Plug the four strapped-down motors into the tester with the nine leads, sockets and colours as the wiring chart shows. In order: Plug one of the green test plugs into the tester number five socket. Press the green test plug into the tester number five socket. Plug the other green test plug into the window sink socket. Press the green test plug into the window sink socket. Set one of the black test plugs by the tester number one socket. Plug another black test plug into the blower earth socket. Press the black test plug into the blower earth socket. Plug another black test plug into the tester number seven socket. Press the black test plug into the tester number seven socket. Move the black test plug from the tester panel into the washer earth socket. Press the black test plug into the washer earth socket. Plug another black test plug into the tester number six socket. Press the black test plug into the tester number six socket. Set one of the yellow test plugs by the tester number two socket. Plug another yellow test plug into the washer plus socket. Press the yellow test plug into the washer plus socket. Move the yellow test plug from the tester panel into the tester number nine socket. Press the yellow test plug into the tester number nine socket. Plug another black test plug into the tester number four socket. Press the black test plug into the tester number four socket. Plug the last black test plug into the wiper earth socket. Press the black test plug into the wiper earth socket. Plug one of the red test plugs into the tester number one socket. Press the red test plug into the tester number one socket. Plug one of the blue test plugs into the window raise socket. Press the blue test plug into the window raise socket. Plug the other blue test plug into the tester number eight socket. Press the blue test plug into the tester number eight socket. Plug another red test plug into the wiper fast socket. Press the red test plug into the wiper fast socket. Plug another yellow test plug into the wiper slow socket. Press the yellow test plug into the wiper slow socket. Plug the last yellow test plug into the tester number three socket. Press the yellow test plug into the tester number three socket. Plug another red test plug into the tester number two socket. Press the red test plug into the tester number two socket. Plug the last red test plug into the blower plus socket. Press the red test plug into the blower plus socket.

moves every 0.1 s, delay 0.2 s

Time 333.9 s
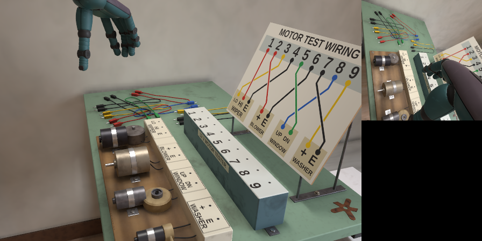C526 R462541403500600500540500592096t515488623i521606624m504606625r487607622l472604602e370466369

hold
B502501497
B508504491
B516509481
R499500502 B525513471
B533516463
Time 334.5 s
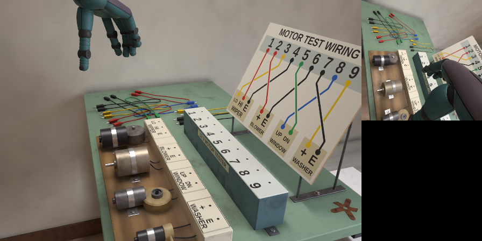C526 R463541403500600500542500591096t515488623i521606624m504606625r487607622l472604602e370466372

R500500502 B539519455
B545522447
B551525441
B556527436
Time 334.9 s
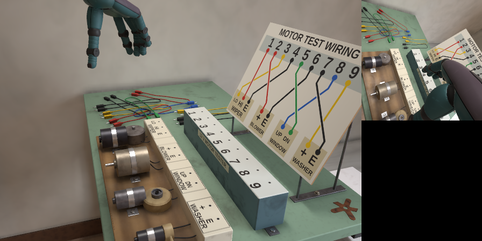C526 R468541406500600500554500584096t515488623i521606624m504606625r487607622l472604602e372466388

B559528432
B561529429
B563529427
B563529427
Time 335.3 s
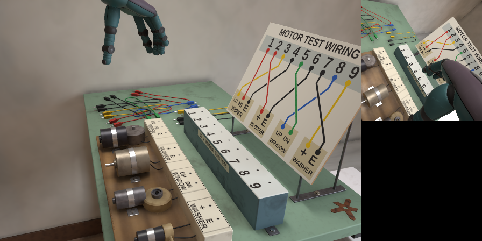C526 R476541410500600500570500571096t515488623i521606624m504606625r487607622l472604602e378466411

B562528428
B560528431
B557527435
B553525439
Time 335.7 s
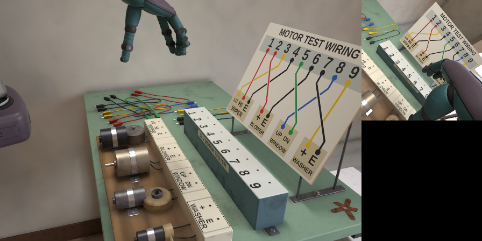C526 R487541412500600500584500555096t515488623i521606624m504606625r487607622l472604602e391466434

B547522445
B541520452
B534517460
B526514469
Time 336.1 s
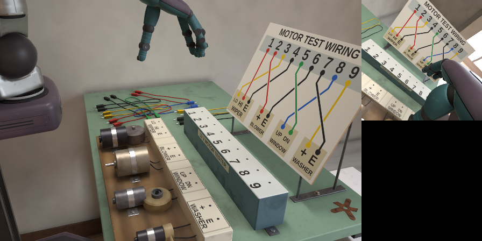C526 R495541412500600500592500540096t515488623i521606624m504606625r487607622l472604602e404466450

B518510478
B511506487
hold
hold
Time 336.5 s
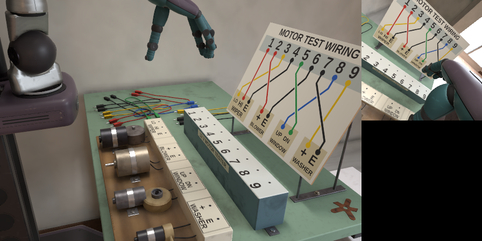C526 R498541411500600500594500533096t515488623i521606624m504606625r487607622l472604602e410466456

hold
hold
hold
hold
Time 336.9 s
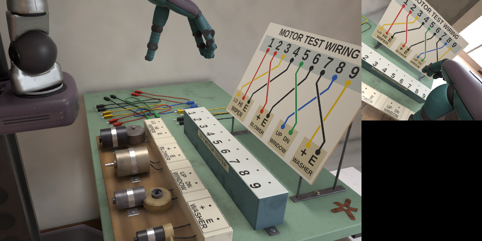C526 R498541411500600500594500533096t515488623i521606624m504606625r487607622l472604602e410466456

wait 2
R499497500
R499491500e500491500
R499483500e500483500
R500474500e500476500
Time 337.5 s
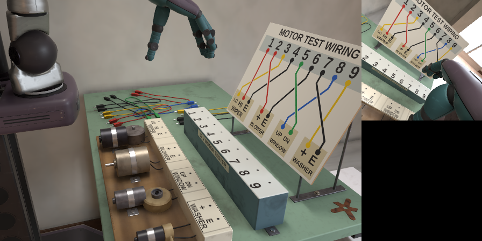C526 R498540411500600500594500533096t515488623i521606624m504606625r487607622l472604602e410466456

R500469500e499474501
R500469500e499474501
R499471500e499474500
R499474500e500474500
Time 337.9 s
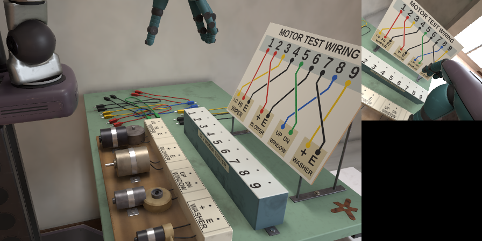C526 R498530411500600500594500533096t515488623i521606624m504606625r487607622l472604602e410457456

R499474500e500474500
R499473500e500474500
R499474500e500474500
R499474500e500474500
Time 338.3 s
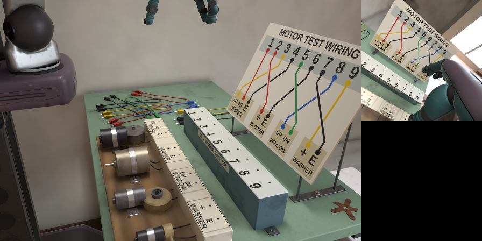C526 R498521411500600500594500533096t515488623i521606624m504606625r487607622l472604602e410448456

R500474500e500474500
R500475500e500474500
R500478500e501474499
R499485500e501478499
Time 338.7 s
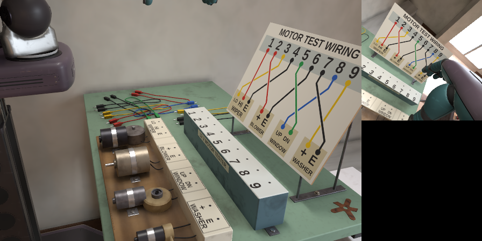C526 R498513411500600500594500533096t515488623i521606624m504606625r487607622l472604602e410440456

hold
hold
hold
hold
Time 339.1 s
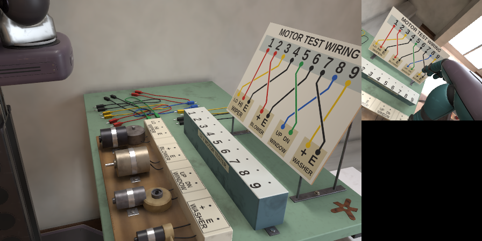C526 R498509411500600500594500533096t515488623i521606624m504606625r487607622l472604602e410434455

Rm500499500
Ri498500500m500488501r500494501l500499500
Ri496500500m500457488r500467498l502482507
Ri495500500m502442464r502438474l505451500
Rm502455454r502444453l507437475
Ri498500500m502479465r503468451l505455455
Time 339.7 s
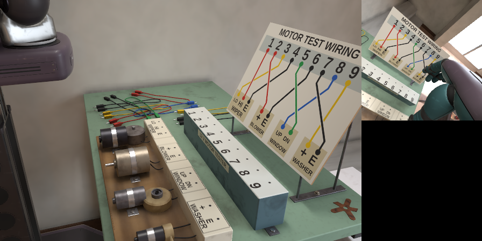C526 R498509411500600500594500533082t515488623i517606624m504564613r487571618l474584609e410434455

Rl503483458
Rm500498493r500499490l500499479
Rm500500495l501500496
R500504500t500510501i499490501r500501496l501501497
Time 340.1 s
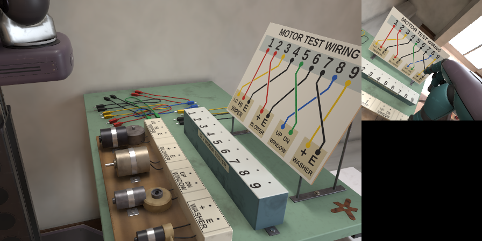C526 R498509411500600500594500533071t515488623i516605624m506543578r490539570l478538562e410434456

R500513498t500512501i499489501
R501517498t500514501i500487501l500501498
R500513498t500512500i500487500
R500506499t500513500i500487500
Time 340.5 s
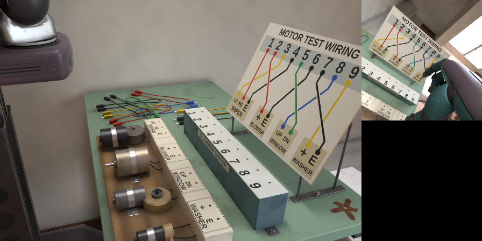C526 R498512411500600500594500533054t515499624i515594625m506544574r490540566l479539559e411434455

Rt500513500i500488500
Rt500512500i500488500
Rt500510500i500488500
Rt500509500i500488500
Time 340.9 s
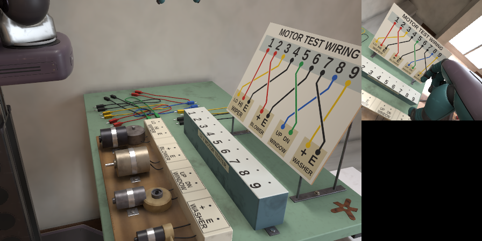C526 R498514410500600500594500533031t515515624i515578625m506544574r490540566l479539560e412434454

Rt500509500i500488500
Rt500509500i500493500
R499499500t500510500i500495500
Rt500503499i500495499
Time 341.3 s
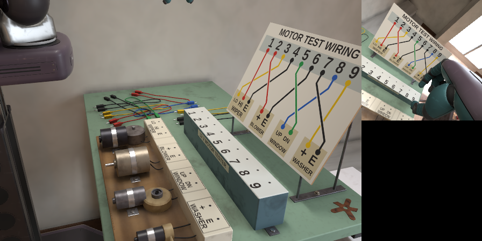C526 R498514410500600500594500533014t515525625i515565626m506544574r490540566l479539560e412434454

Rt501516495i503481494m500500498r500500498l500500498
Rt500504499i500495499m501500500r501500500l501500500
Rt502517494i503485494m500500498r500500498l500500498
Rt500496501i499505502m500500501r500500501l500500501
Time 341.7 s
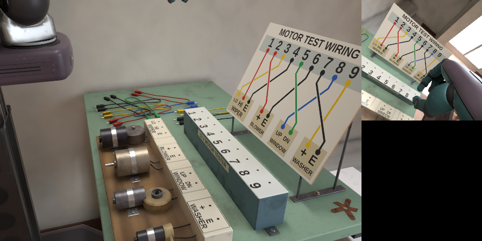C526 R498514410500600500594500533000t516538622i517551622m506544573r490540565l479539559e412434454

Rt499494503i498509503
R499501500t499495502i498505502m500500501r500501500l501500500
R498505499499501502500t499496502i499506502m500500501r500500501l501500501
R497511497497502504500
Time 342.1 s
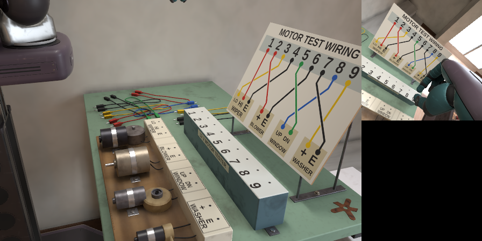C526 R498514410500600500594500533002t515534624i516558625m506544574r490540566l478539559e412434454

R496518494495503506500
R495525491492505508500
R494531489490505510500i500501500
R494536487487506511500
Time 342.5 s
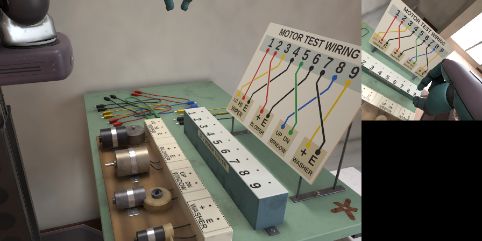C526 R497519408494600495595508530005t515532625i516560626m506544575r490540567l479539560e413435454

R494539486485505511500
R495539484482504510500
R496540484480502509500
R500538485477500507500
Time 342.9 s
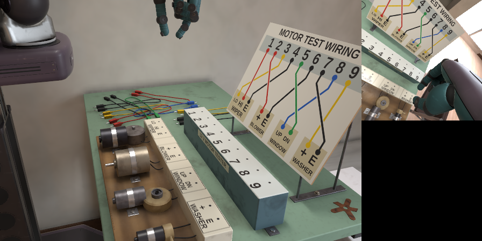C526 R495532403480596480595524521005t515532625i516561626m506544575r490540567l479539560e418435453

R505536489476496504500
R511533495476492501500e520505502
R519531504478487498500e522506503
R528530516480482495500e523507505
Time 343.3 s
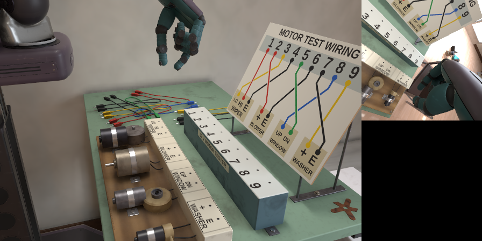C526 R496544398475586455592535515005t515532625i516561626m506544575r490540567l479539560e425437453

R535529532484476492500e525508509
R540529551489470491500e526509512
R542530572495465491500e526509515
R539532592501462493500e526510517
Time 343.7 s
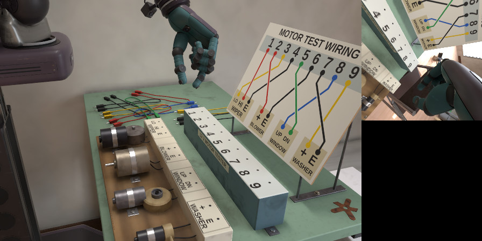C526 R508554405495575434589533531005t515532625i516561626m506544575r490540567l479539560e433440456

R531534611506459496500e526511520
R518535625510457499500e525512523
R502536633513456503500e523513526
R483536635515456507500e521513527
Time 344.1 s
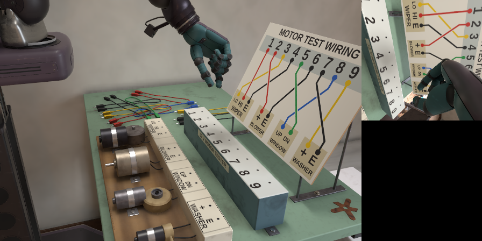C526 R521565441529577443567526569005t515532625i516561626m506544575r490540567l479539560e442443463

R464535631515457512500e519514529
R448532622514459515500e516514529
R436530608512461518500e514514530
R427526592510464520500e512514529
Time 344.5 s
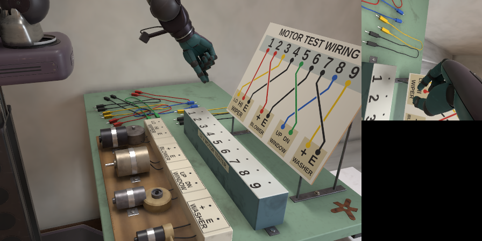C526 R512578487541588475522517596005t515532625i516561626m506544575r490540567l479539560e448448473

R423522575508467521500e509513529
R423518558505470520500
R427515543503474519500
R434512531501477517500
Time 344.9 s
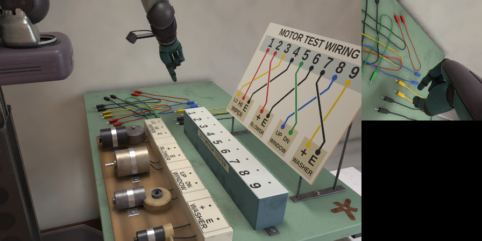C526 R486587516524597497479508597005t515532625i516561626m506544575r490540567l479539560e451452483

R443509521500481515500
R454506514499484513500
R465504508499488510500
R476502504499492507500
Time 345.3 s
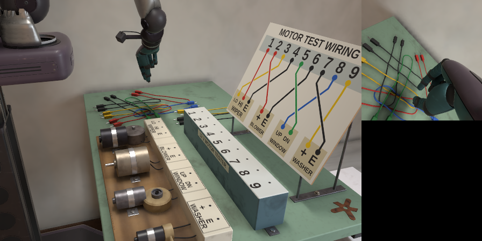C526 R465590525506600501455502589005t515532625i516561626m506544575r490540567l479539560e452455490

R487500501e502502502
Re502501499
hold
R499500499
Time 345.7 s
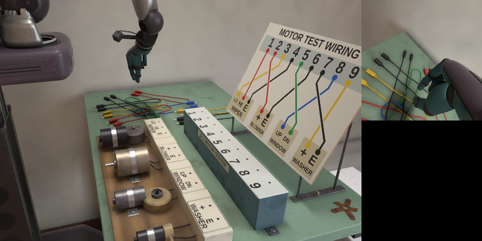C526 R459591526500600500449500586005t515532625i516561626m506544575r490540567l479539560e452456491

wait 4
R500499498
hold
hold
R499499498
hold
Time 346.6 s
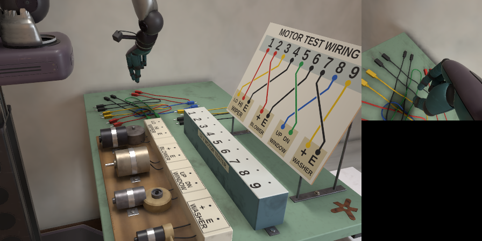C526 R459591526500600500449500586005t515532625i516561626m506544575r490540567l479539560e452456491

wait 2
R499514499500499500500
R499528499
R500539499
R500542499
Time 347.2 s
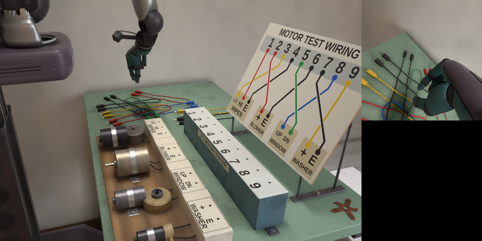C526 R458593526500600500448500586005t515532625i516561626m506544575r490540567l479539560e455459492

R499539498
R499533498
R499521498
hold
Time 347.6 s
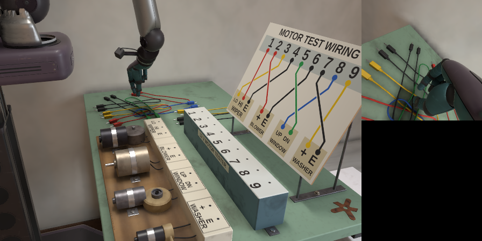C526 R459607526499600500448500585005t515532625i516561626m506544575r490540567l479539560e465470495

hold
R499500499
hold
hold
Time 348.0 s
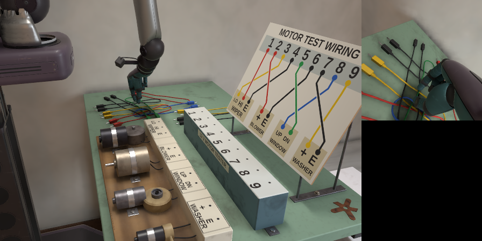C526 R459611526500600500448500585005t515532625i516561626m506544575r490540567l479539560e467473495

R499511501495500497500
R498522503490500494500
R497527504486500491500
R498522504486500491500
R498513502490500493500
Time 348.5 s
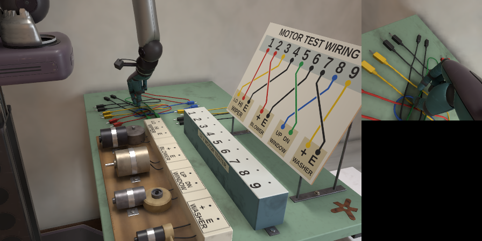C526 R458617526505599491448510585005t515532625i516561626m506544575r490540567l479539560e466476501

hold
hold
hold
hold
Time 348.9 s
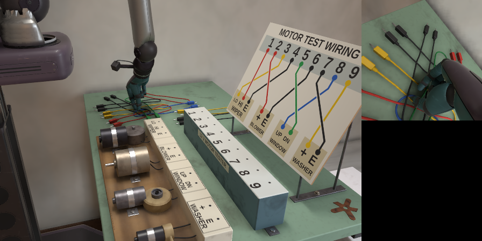C526 R458620527511598482449521584005t515532625i516560625m506544575r490540567l479539560e463477506

hold
Ri499501500
hold
Rt500506500i500496500
hold
Rt500506499i500495500
Rt500507499i500495500
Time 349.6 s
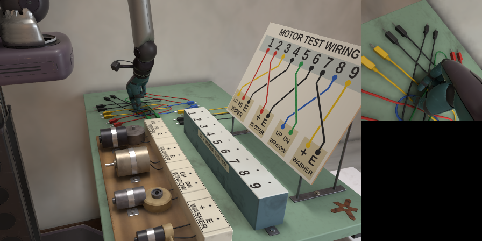C526 R458620527511598482449521584001t515535625i516558626m506544575r490540567l479539560e463477506

Ri500495500
Ri501495500
Rt500504500i501494499
Rt500506500i501494498
